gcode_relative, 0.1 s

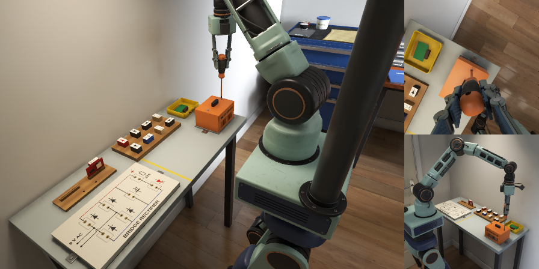R 423 -364 261, 1 0 -100, -72 -69 0, 31. Base. Camera -75 551 655, 45 -67 -59, -85 -53 -4

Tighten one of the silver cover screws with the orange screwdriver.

G91 G1 X-0.1 Y-0.4 Z0.0 A0.1 B-0.1 C-11.3 S22.4
